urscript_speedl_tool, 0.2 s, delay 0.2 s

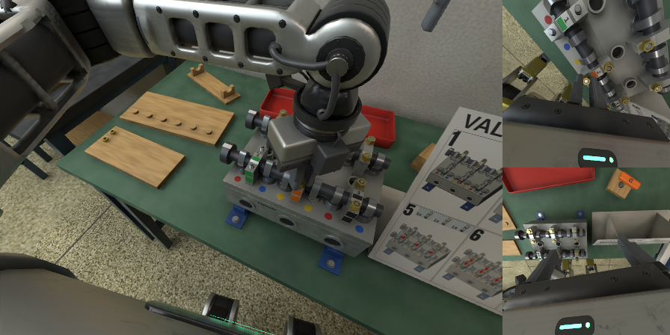R 279 113 296, 0 100 0, 97 0 -25, 110. L 80 298 198, 0 100 0, 95 0 32, 13. Base. Head 14 53. Camera 471, 0 80 60, 100 0 0

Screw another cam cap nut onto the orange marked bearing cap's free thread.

speedl(in_tool([0.000, 0.000, 0.000, 0.00, 0.00, 0.00]), a=5) # right
rq_move(0) # right
speedl(in_tool([0.000, 0.000, 0.000, 0.00, 0.00, 2.19]), a=5) # left
rq_move(235) # left
set_base([0.000, 0.000, 0.00])
set_head([0.00, 0.00])
